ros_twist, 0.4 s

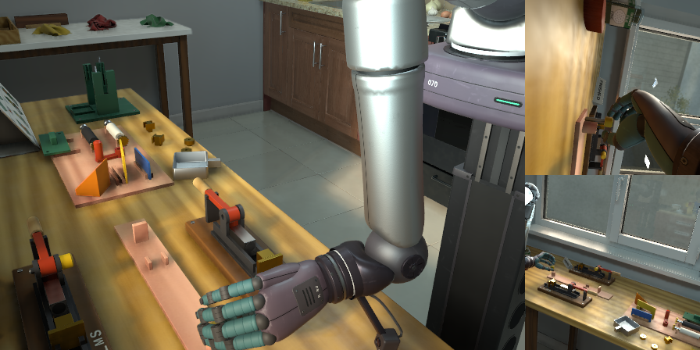R 572 -3 903, 53 -73 -43, 85 47 26, 28, tips 15 24 125, 21 66 126, 4 68 125, -12 69 121, -28 70 109. Camera 820 396 1331, -56 -71 -43, -79 62 0

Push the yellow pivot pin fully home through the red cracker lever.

twist: {linear: {x: 0.000, y: 0.000, z: 0.000}, angular: {x: 0.00, y: 0.00, z: 0.00}}
gripper: {position: 0.012}
thumb: {thumb_x: 0.000, thumb_y: 0.019, thumb_z: 0.000}
index: {index_x: 0.000, index_y: -0.018, index_z: 0.000}
middle: {middle_x: 0.000, middle_y: -0.015, middle_z: 0.000}
ring: {ring_x: 0.000, ring_y: -0.016, ring_z: 0.000}
little: {little_x: 0.000, little_y: -0.016, little_z: 0.000}
